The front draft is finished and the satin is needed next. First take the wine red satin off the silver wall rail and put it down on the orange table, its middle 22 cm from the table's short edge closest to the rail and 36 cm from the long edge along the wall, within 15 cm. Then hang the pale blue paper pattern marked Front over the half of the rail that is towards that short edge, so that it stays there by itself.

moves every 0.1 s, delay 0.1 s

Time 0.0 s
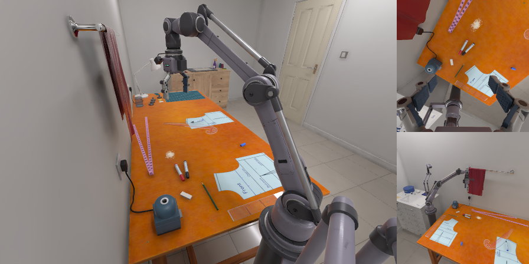C529 R475548416500600499559501581106

hold
R497500501500499502500
R492501504501498505495
R484501507502496509500
R476501510502494514496
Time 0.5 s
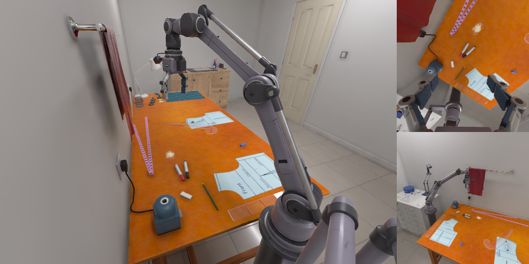C529 R472548417495600500557503582101

R468498512503493520500
R463494512504491524495
R461489511504490525500
R462485510504490525495
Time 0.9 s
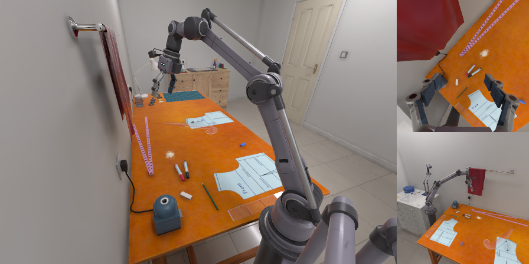C529 R458546422465594502543514589093

R464481508504490526500
R467476506504490526495
R471472504504490526500
R475469502504490526496
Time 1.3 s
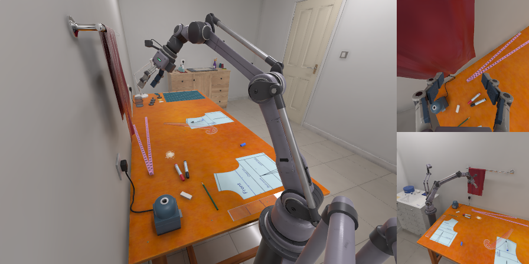C529 R442537425432573499522522595083

R480467500504490526500
R483464498504490526495
R488462497504490526500
R493460495504490526495
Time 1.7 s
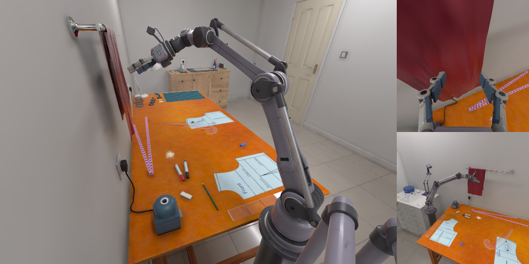C529 R434522425410542490499520598074

R499459493504490526500
R504458492504490526496
R508461492503490524500
R511466492503491521500
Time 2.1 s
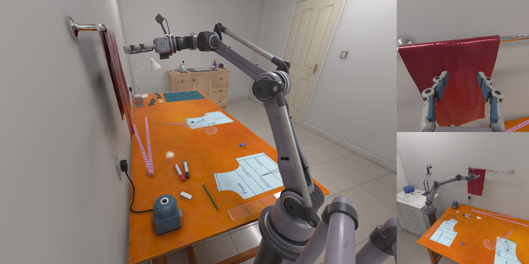C529 R434504422403507478479509597065

R510475493502493516500
R508484496501496511500
R505491498501498506500
hold
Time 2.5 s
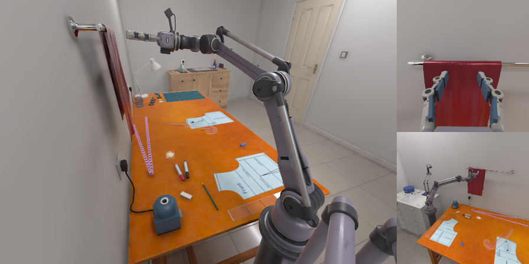C529 R438494420406487470470500595065

R500500500500499501500
hold
R500500500
R496499498
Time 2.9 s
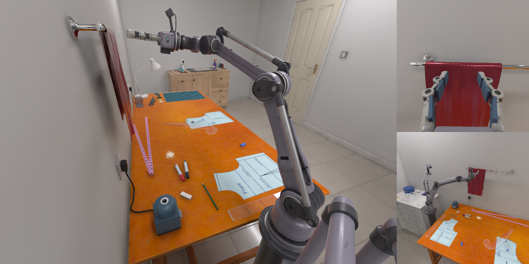C529 R438493420406486469469500595065

R491498496
R484497495
R479496494
R479496492
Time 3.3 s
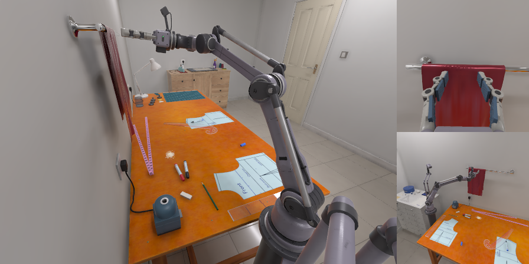C529 R433492418406486469468500595065

R482497494
R488497496
R493499498
R496500499
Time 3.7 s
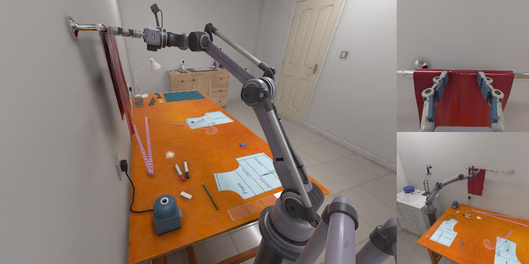C529 R426491416406486469468500595066

R497500499
hold
hold
R497500499500501500490
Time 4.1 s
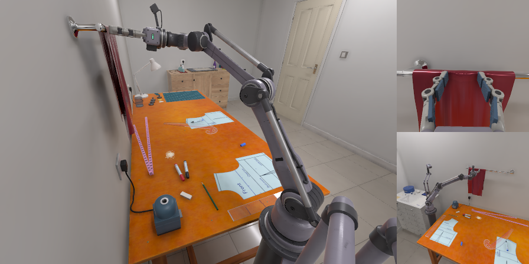C529 R426491416406486468468500595066

R497500499500501500490
R497500499500501500490
R496500498500501500490
R496500498500501500490
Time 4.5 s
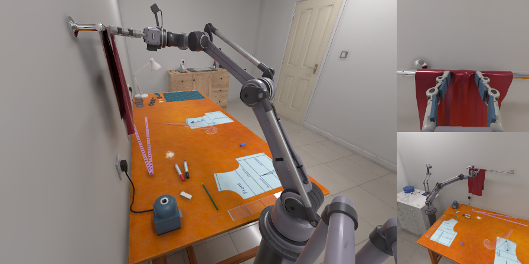C529 R427491416406486469468499595053

R495500497500500500490
R495500497500500500490
R495500496500500500490
R495500497500500500490
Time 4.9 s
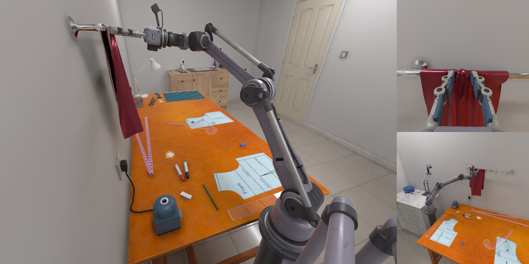C529 R427491416406486469468499595034

R494500497500500500490
R494500497500500500490
R494500496500500500490
R494500496499500500491
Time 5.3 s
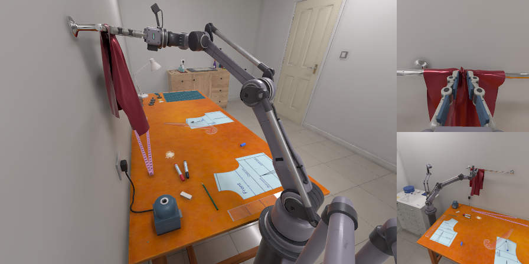C529 R427491416406486468468499595015

R495500497499500500494
R495500497
hold
hold
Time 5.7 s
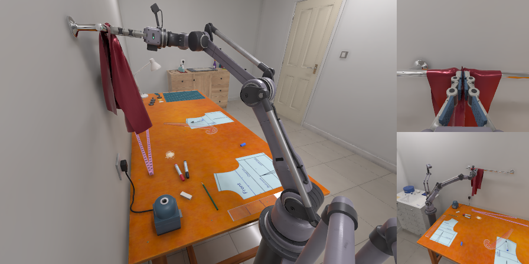C529 R427491416406486469468500595003

hold
hold
hold
hold
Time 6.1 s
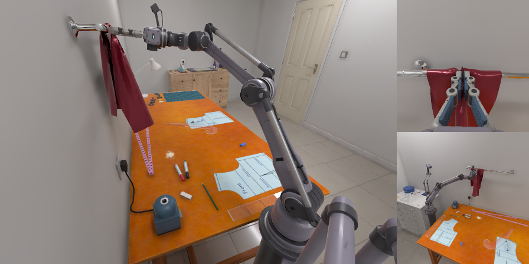C529 R427491416406486469468500595003

hold
hold
hold
hold
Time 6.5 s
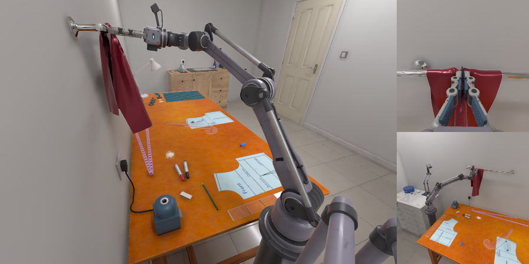C529 R427491416406486469468500595003

hold
hold
hold
hold
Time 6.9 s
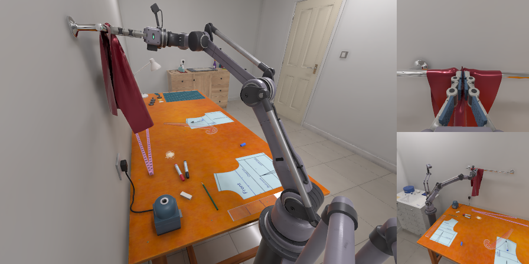C529 R427491416406486469468500595003

hold
hold
hold
hold
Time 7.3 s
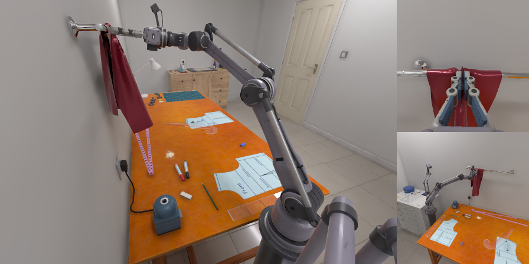C529 R427491416406486469468500595003

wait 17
R496500498
R502500499501500499500
R511499502501500497500
R525498508502501495500
R538498512502500493500
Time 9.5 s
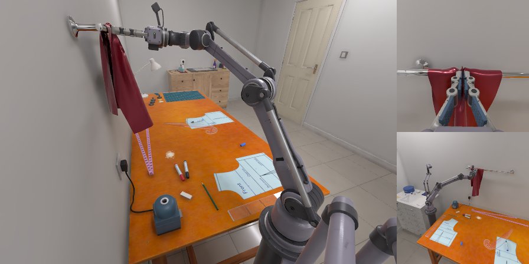C529 R429491416406488468468500595003

R548498514503500491500
R553500515504500490500
R547510513504500487500
R537521508505500483500
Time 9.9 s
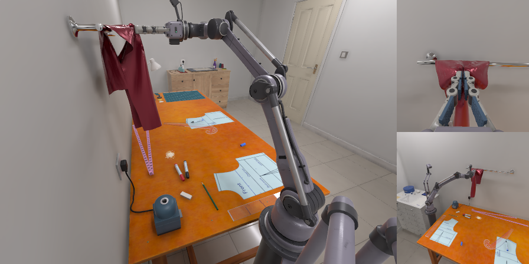C529 R449490422405502469469499595003

R526535503507499479500
R518547500508499476500
R515553499508500475500
R516555499509500473500
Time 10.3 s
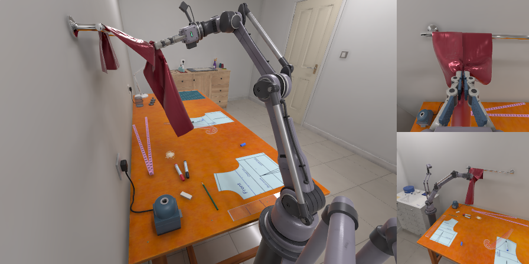C529 R461504424410533470469500595003

R520553501510500472500
R524549502510500472500
R529545504509500472500
R533540505509500472500
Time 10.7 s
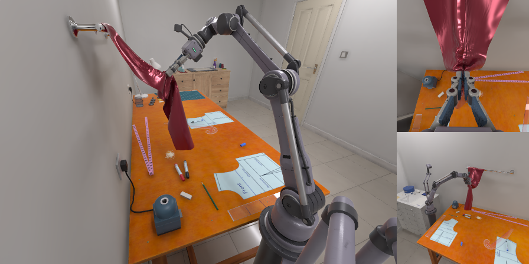C529 R470528424432570478469499595003

R532532505508500475500
R529523505507500479500
R522515504505500485500
R514508503503500490500
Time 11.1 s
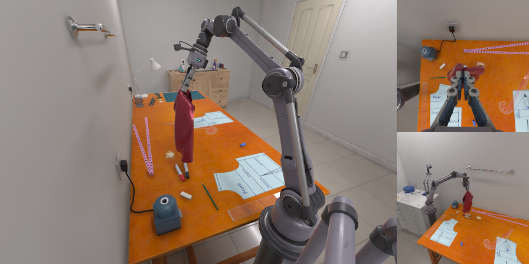C529 R484543426462592488469500595003

R507503501
R502501500501500498500
hold
hold
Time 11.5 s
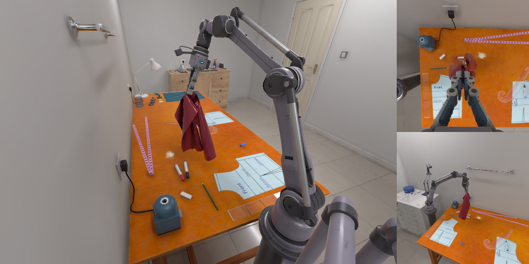C529 R488545427470595491469500595003

R497507499500500498500
R494516497501500495500
R491527494503500491500
R490536492504500489500
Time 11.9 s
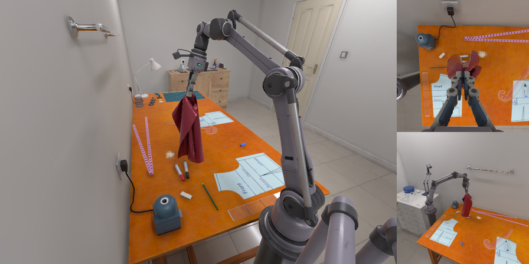C529 R486548427474596491469500595003

R490544489504500489500
R492550486504500489500
R495554483503500491500
R498554481502500494500
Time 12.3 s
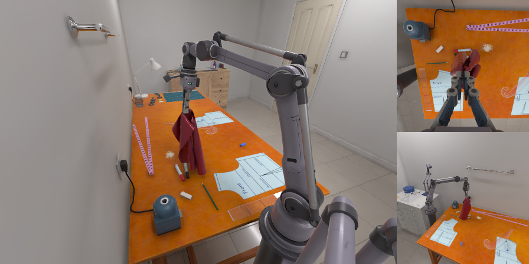C529 R482568422491600498469499595003

R501553479501500495500
R503552477
R504551475500500498500
R505549472
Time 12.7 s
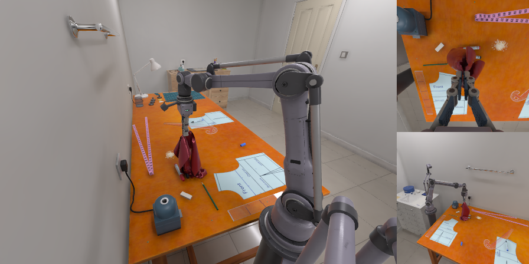C529 R483592412498600500469500595003

R506548469500500499500
R507547467
R507546466
R507545466
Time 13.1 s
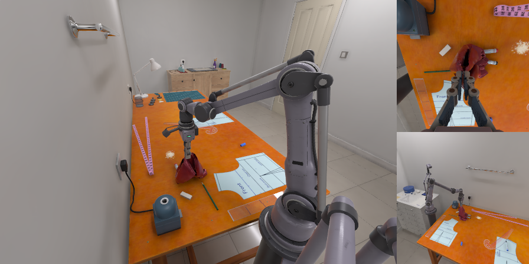C529 R485614399500600500469499595003

R507541467
R506537469
R505532470
R505527471499500500504
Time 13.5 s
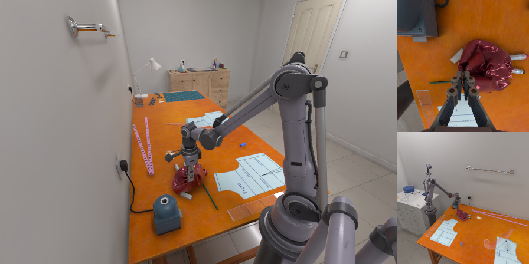C529 R488633384500600501469499595003

R504521475
R503517479500500500540
R502512485500500500540
R501507491499500500540
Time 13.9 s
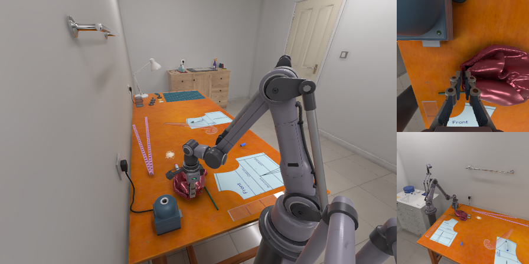C529 R490643373499600501469499595015

R500503496499499500522
hold
hold
R501493502500502500500
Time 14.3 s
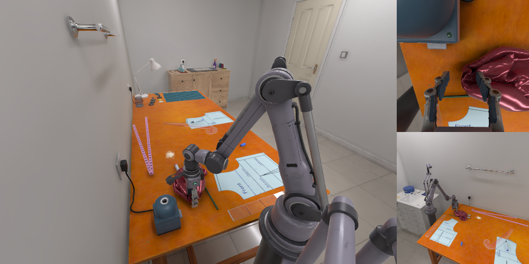C529 R491645370499600500468500595061

R502485505500504500500
R506476509500507500500
R509470513500511500500
R517469520500515500500
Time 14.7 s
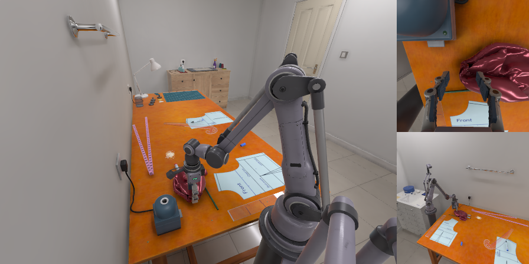C529 R492638373499600500474500597061

R525473527500518500500
R533482532500521500500
R539491537500523500500
R543495539501524500500
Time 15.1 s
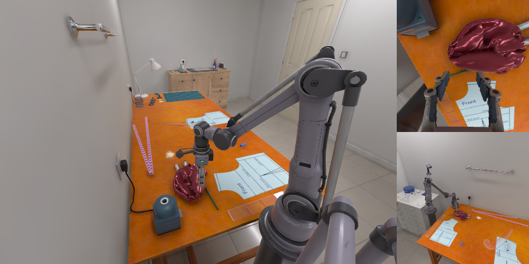C529 R502627384499600500501500600061

R545497539501524499500
R545500537500524499500
R546502536500524499500
R548506530501524499500
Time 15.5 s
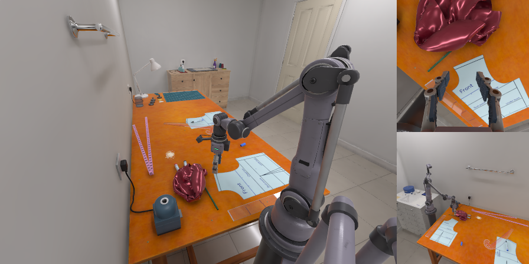C529 R521626400499600499537501593061

R550511525501524499500
R552515521500523500500
R553518518500523500500
R554519516500523499500
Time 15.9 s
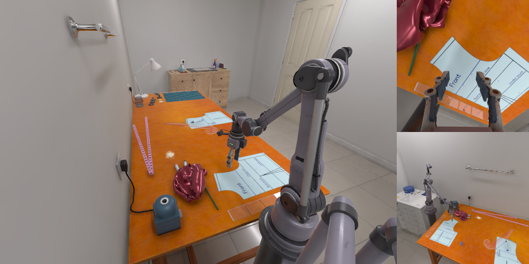C529 R543630412499600500567501574061

R553519515500522499500
R548517514500520499500
R540515512501517499500
R529511508501512499500
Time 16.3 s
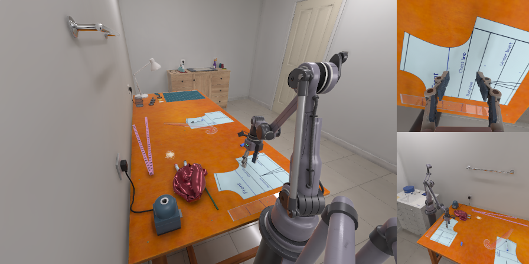C529 R565638418499600500588501548061

R519506505500508499500
R509503502500504499500
hold
hold
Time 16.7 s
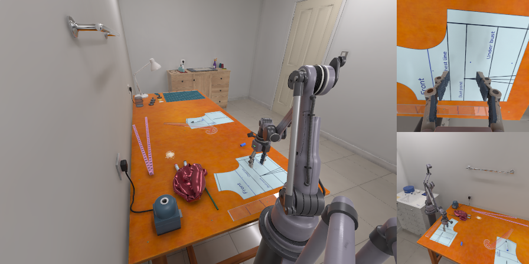C529 R575641421499600500594501535061

hold
hold
R500508500
R500516500
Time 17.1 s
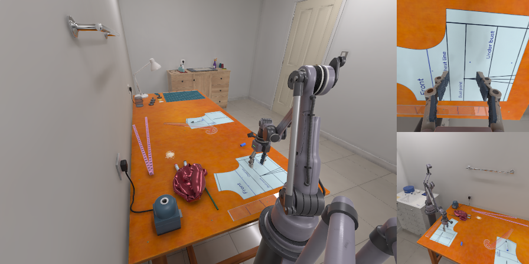C529 R575641421500600500594500535061

R500521500
R500523499
R500517499
R500510500
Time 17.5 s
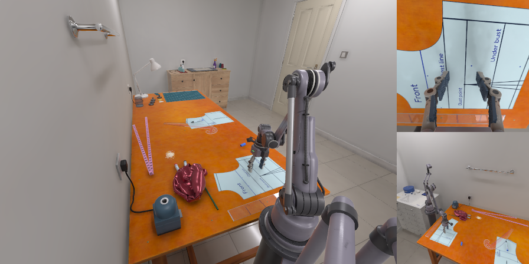C529 R575650421500600501594500535061

hold
hold
hold
R500502500
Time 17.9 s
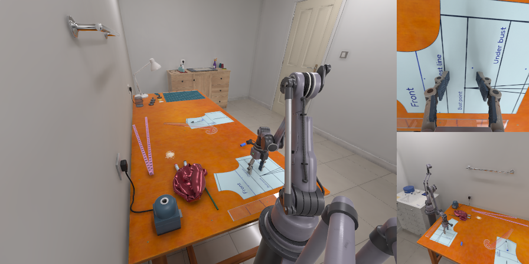C529 R575652421500600500594500535061

R500504500
hold
R501504500
hold
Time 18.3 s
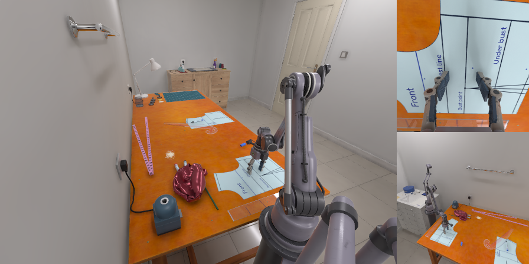C529 R575653421499600500594501535061

hold
R500504500500500499490
R500504500500500499490
R501504500500500500490
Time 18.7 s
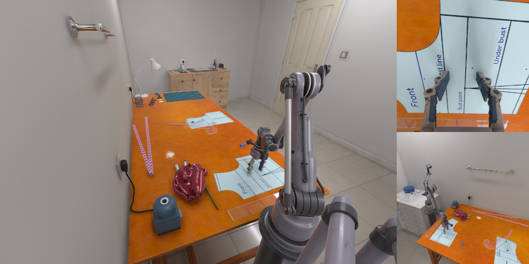C529 R575653421499600500594501535062

R501505501500500500490
R501505501500500499490
R500506500500500499490
R500506500500500500490
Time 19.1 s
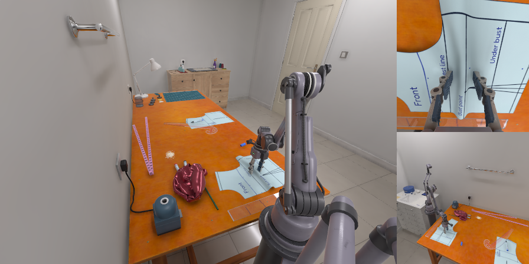C529 R575652421499600500594501535046

R501507500501500500490
R501507500501500499490
R500507500500500499490
R500507501500500500490
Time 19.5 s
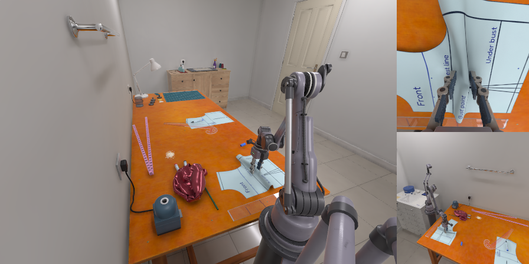C529 R575652421499600500594501535029

R501507501500500500490
R501507501500500499490
R500507500500500499493
R500507500500500500494
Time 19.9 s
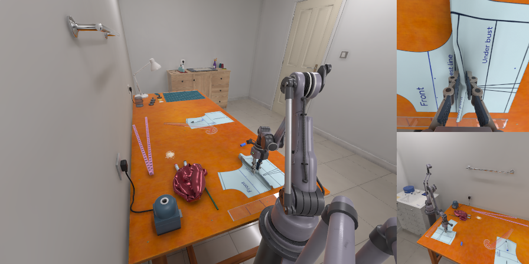C529 R575652421500600500594501535013

R501506500500501500495
hold
hold
R500502501
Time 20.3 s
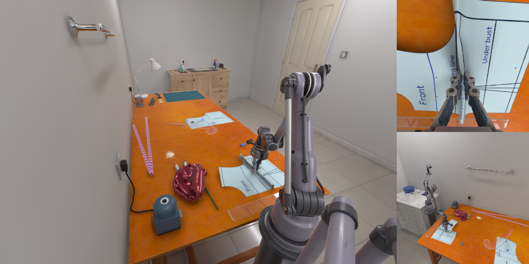C529 R575652421499600500594501535004

R498495502
R496482503
R494468504
R492456506
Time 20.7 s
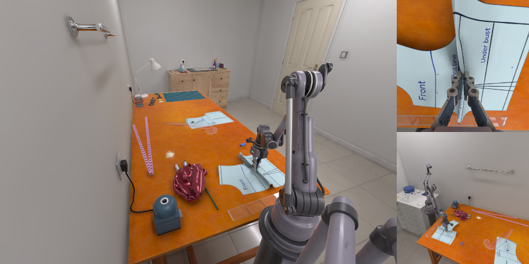C529 R574649421499600500594501534002

R490447507
R487444507
R484445506500500501500
R479449505500501504500
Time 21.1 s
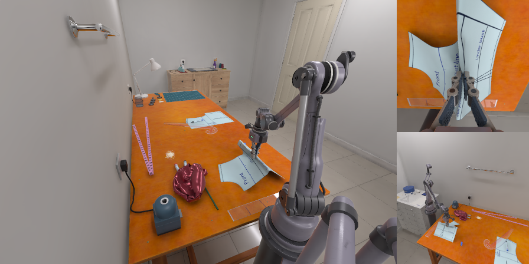C529 R569627424500600499594501534002

R471454504499501506500
R463458503498502508500
R457462502498503510500
R453464502497503511500
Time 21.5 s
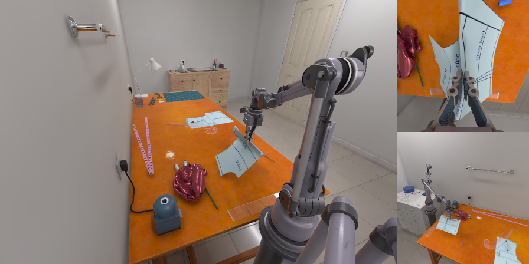C529 R557606426492600498594508533002

R451464502497503512500
R451463502497503512500
R451462502497504512500
R452461503497504512500
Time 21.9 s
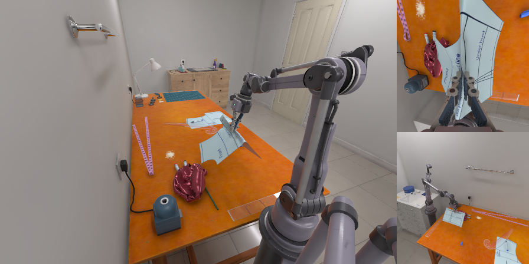C529 R537590427476597494593525528002

R453461503497503512500
R453460503497503513500
R453458504497503513500
R457460504497503512500
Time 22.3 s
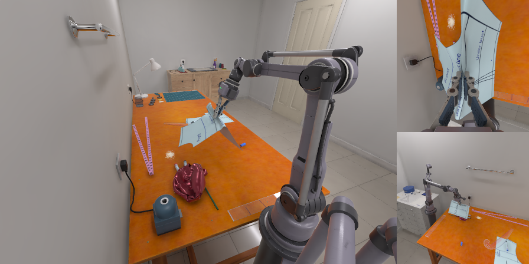C529 R516573429459591491588542521002

R462464504497503510500
R470472504498503508500
R480481502499502506500
R489489501
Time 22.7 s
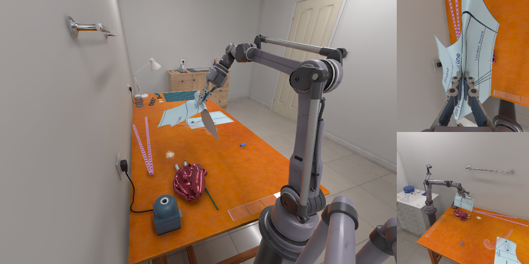C529 R500557430446584490582555515002

R496496501500500502500
hold
R500500500
hold
